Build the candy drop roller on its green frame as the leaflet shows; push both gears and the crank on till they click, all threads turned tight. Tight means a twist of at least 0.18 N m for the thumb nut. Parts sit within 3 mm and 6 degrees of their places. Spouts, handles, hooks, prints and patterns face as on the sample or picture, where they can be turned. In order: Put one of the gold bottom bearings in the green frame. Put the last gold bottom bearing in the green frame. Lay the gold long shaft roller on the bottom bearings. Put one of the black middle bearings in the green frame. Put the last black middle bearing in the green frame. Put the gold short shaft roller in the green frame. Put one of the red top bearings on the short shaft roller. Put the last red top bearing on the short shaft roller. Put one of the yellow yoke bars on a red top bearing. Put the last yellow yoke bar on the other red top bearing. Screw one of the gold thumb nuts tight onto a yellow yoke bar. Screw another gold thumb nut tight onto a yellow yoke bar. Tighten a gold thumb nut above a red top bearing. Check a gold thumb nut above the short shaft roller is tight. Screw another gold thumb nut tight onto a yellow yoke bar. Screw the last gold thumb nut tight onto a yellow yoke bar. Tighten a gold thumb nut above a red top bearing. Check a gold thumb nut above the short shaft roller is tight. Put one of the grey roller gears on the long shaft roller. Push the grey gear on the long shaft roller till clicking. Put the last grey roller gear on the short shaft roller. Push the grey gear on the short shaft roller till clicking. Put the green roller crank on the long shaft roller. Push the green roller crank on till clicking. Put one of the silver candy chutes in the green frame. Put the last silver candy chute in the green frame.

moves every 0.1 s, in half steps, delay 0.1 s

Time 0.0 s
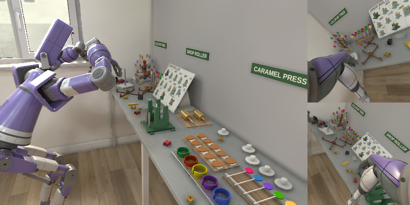C521 R431582585500600500572500570096t515488623i521606624m504606625r487607622e439566504 L385597676500600500428500430096t515512623i521394624m504394625r487393622e301582675

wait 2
R496502501501500504500
R489506506502500510500
R482512509503502518500
R474514512503502525500
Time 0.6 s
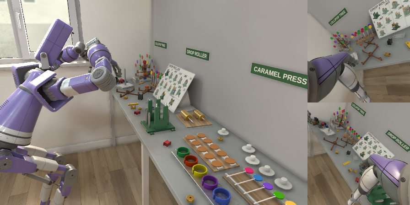C521 R430583586495600501572503570096t515488623i521606624m504606625r487607622e439567504 L385597676500600500428500430096t515512623i521394624m504394625r487393622e301582675

R467516515504504533500
R459516517505504541500
R452514520506508549500e502506499
R446508520506510555500
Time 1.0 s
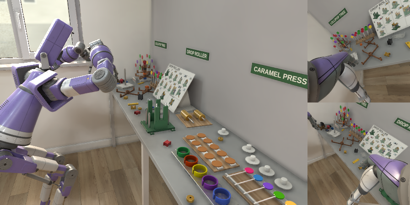C521 R422586589471596504571518568096t515488623i521606624m504606625r487607622e440568505 L385597676500600500428500430096t515512623i521394624m504394625r487393622e301582675

R439502521505514564500
R438496523503516571500
R437484526500522579500
R440472527496524585500
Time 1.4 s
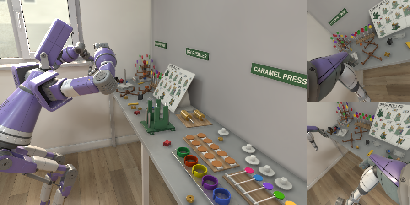C521 R408585594432572512562548562096t515488623i521606624m504606625r487607622e441571506 L385597676500600500428500430096t515512623i521394624m504394625r487393622e301582675

R445458529490528593500e503514503
R457444533485532604500
R474432540481536608500
R496424542474536612500
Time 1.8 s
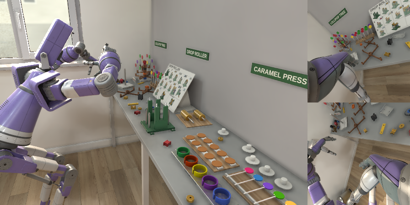C521 R396574601405516527527584547096t515488623i521606624m504606625r487607622e442574507 L385597676500600500428500430096t515512623i521394624m504394625r487393622e301582675

R519422546467536617500
R547424551461536624500e504524500
R574432556457536629500e502522499
R602448556453532631500
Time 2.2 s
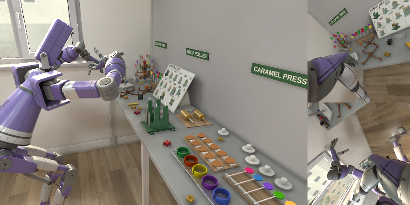C521 R403555612431452554460588526096t515488623i521606624m504606625r487607622e443580508 L385597676500600500428500430096t515512623i521394624m504394625r487393622e301582675

R626466557451528638500
R641482556453526637500
R650490559456528638500e502518506
R645492557465532628500
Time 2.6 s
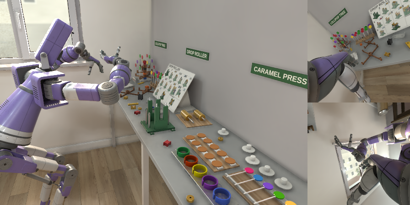C521 R432548625502442581405525520096t515488623i521606624m504606625r487607622e443586509 L385597676500600500428500430096t515512623i521394624m504394625r487393622e301582675

R631494553469534616500
R604498544473530598500
R582506536471526588500
R560520529469522582500e505498530
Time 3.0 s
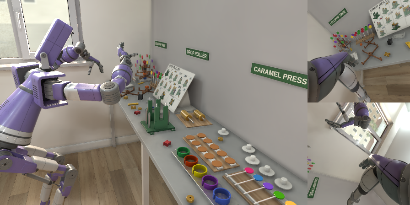C521 R459549635552484584420458542096t515488623i521606624m504606625r487607622e444587513 L385597676500600500428500430096t515512623i521394624m504394625r487393622e301582675

R539534524466518581500e504500528
R519546516462512574500e504500533
R510550509460510570500e503496531
R504552499459510560500e502492529
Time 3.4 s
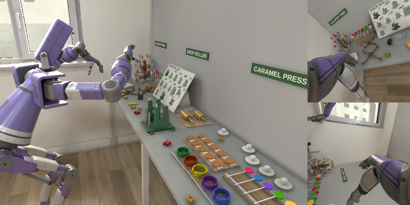C521 R467559639556535575457435563096t515488623i521606624m504606625r487607622e445586519 L385597676500600500428500430096t515512623i521394624m504394625r487393622e301582675

R500552489456510553500e502486527
R497544482455506545500e500482523
R496542474455504538500e500480522
R495540470456502531500e500482522
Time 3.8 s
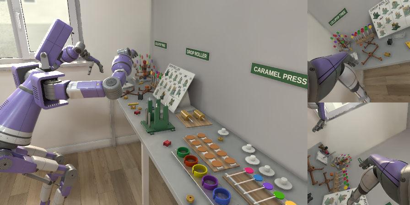C521 R466571636539574555483447583096t515488623i521606624m504606625r487607622e446584525 L385597676500600500428500430096t515512623i521394624m504394625r487393622e301582675

R494536468457500527500
R494536468457498527500
R496532467458496524500
R497530469461494521500
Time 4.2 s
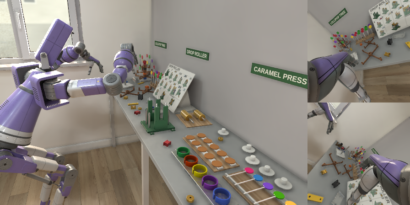C521 R464579628522593529491472596096t515488623i521606624m504606625r487607622e445580529 L385597676500600500428500430096t515512623i521394624m504394625r487393622e301582675

R495522470464494518500
R496518472467494515500
R495512474473494512500e494476519 Le500500500
R495508476477494513500
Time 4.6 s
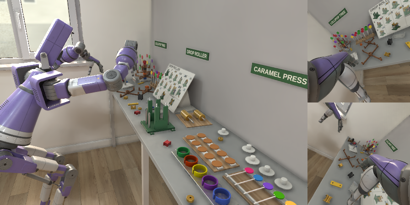C521 R463584621509599506489495599096t515488623i521606624m504606625r487607622e445576535 L385597676500600500428500430096t515512623i521394624m504394625r487393622e301582675

R494504479483494511500
R494502485486496507500
R496502489491496505500
R498500494494498502500
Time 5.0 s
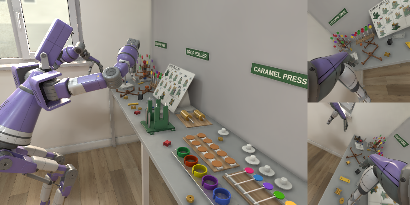C521 R461585617502600494485506599096t515488623i521606624m504606625r487607622e444573538 L385597676500600500428500430096t515512623i521394624m504394625r487393622e301582675

hold
hold
R500504500 L496500501
R500518500t500506501i500494501m500494500r500494500 L482500503500506500500
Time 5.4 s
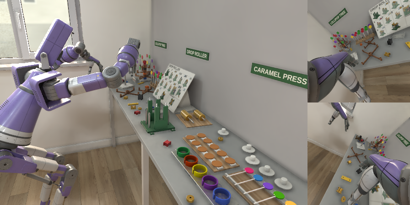C521 R461585616501600493484507599096t515488623i521606624m504606625r487607622e444573538 L385597676500600500428500430096t515512623i521394624m504394625r487393622e301582675

R500538500t500511501i500489501m500488500r500488500 L463502503500516500500
R500564500t500512501i500488501m500488500r500488500 L434502506500526500500
R501586502t500513500i500488500m500488500r500488500e508542476 L412504510500534500500
R498604501t500512500i500489500m500488500r500488500e507546467 L395504511500540500500
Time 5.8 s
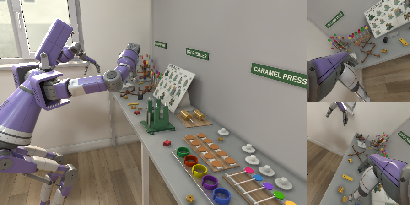C521 R461594616501600493485507599079t515500624i521593626m504594625r488594622e445577536 L375597677500600500420500440096t515512623i521394624m504394625r488393622e292583675

R498616501t500512500i500489500m500488500r500488500 L385504513500544500500
R500616500501500502500t500512500i500489500m500488500r500488500 L383506512498544501500
R501614502t500504500i500498500m500499500r500495500 L383502514498546501500
R500608500t501520497i500490499m500495499r500495500 L390504514498542501500
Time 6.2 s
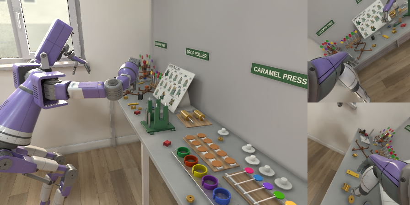C521 R461617617501600493485507599049t515515624i521579626m504579625r488579622e446587530 L352598679500600500406500467096t515512623i521394624m504394625r488393622e266585668

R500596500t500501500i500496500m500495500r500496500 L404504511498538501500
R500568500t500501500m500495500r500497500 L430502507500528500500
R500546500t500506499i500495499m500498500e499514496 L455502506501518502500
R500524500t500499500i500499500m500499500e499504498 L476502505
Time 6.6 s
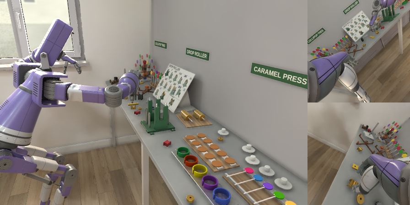C521 R461635617501600493485507599039t515520624i521574626m504575625r488575622e445596528 L334599681501600500400501490096t515512623i521394624m504394625r487393622e250584657

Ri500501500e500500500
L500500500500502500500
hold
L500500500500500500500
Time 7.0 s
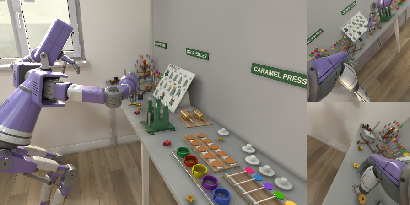C521 R461637617501600493485507599039t515520624i521574625m504574625r488575622e445597527 L332599682500600500400500493096t515512623i521394624m504394625r487393622e248583655

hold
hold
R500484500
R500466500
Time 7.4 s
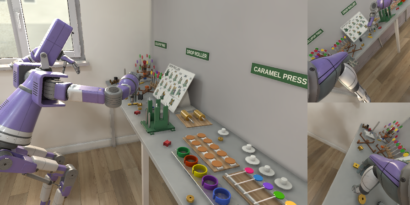C521 R461637617501600493485507599039t515520624i521574625m504574625r488575622e445597527 L332599682500600500400500493096t515512623i521394624m504394625r487393622e248583655

R500444500
R500436500
R500444500
R500460500
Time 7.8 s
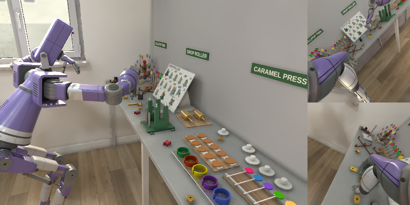C521 R461625617501600493484507599039t515520624i521574625m504574625r488575622e446593528 L332599682500600500400500493096t515512623i521394624m504394625r487393622e248583655

R500480500
hold
hold
R500498500 L500498500
R500490500e500500504 L500490500e500494500
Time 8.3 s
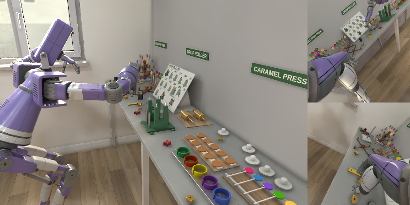C521 R461622617501600493485507599039t515520624i521574625m504574625r488575622e446591529 L332599682500600500400500493096t515512623i521394624m504394625r487393622e248583655

R498476501e495500508 L499478498e500480500
R498460501e492494514 L499464498e499464498
R500448500e491484516 L500450500e503456501
R500438500502500499500e490476519 L500440500e507456506
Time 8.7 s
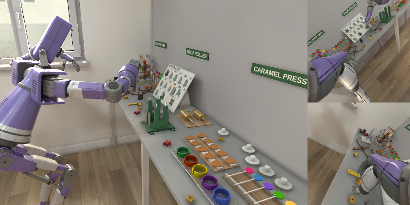C521 R461615617501600494484506599039t515520624i521574625m504574625r488575622e445591531 L332593682500600500400500493096t515512623i521394624m504394625r487393622e248579655

R502444499e490472514 L500442500e507460506
R500452500e492470514 L500450500e505462502
R500456500e492470514 L500454500e503466503
R500458500e492470514 L501456502e505468502
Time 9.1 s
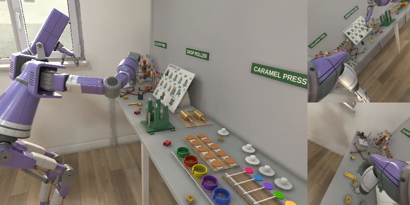C521 R461604617501600494484506599039t515520624i521574625m504574625r488575622e443585533 L332582682500600500400500493096t515512623i521394624m504394625r487393622e249571656

R500458500e492470512 L500458500e506470504
R500460500e492468512 L500460500e505470502
R501458502e490468512 L500458500e505468502
R500468500e488474513 L501468502e500466500
